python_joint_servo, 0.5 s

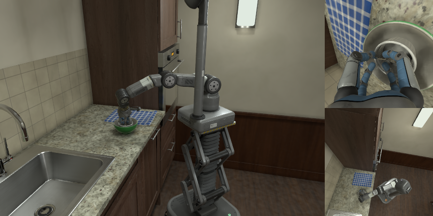R joints -77 72 41 -31 75 -24, 250 472 71, 46 -21 -86, -27 89 -37, 27, tips 0 -20 123, 20 0 123, 0 20 123, -20 0 123. Torso joints 334. Camera -1077 980 702, 80 -47 -37, -51 -86 0
arm.servo_j([-1.336, 1.264, 0.716, -0.542, 1.317, -0.419])
arm.gripper.move(0.027)
arm.move_thumb(0.000, -0.020, 0.123)
arm.move_index(0.020, 0.000, 0.123)
arm.move_middle(0.000, 0.020, 0.123)
arm.move_ring(-0.020, 0.000, 0.123)
torso.move(0.334)

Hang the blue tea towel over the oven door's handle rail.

arm.servo_j([-1.340, 1.148, 0.767, -0.483, 1.385, -0.361])
arm.move_index(0.021, 0.000, 0.123)
